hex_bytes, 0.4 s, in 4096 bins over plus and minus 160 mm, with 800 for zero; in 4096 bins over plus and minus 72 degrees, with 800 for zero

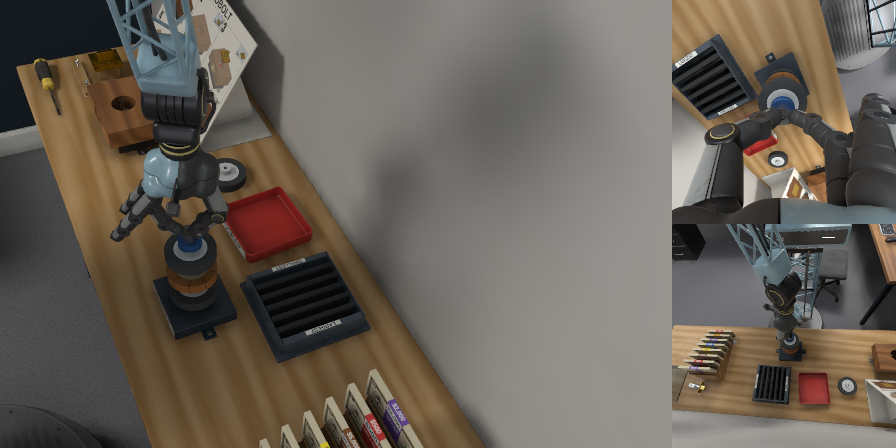R -164 918 812, 0 100 0, -100 0 5, 6, tips 0 -14 173, 30 107 171, 0 15 176, -30 107 171. Camera 1944, 7 74 67, 100 -9 0

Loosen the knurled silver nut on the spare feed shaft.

7FE8027FE8047F93CEFFF800800800800800800800800800800800800
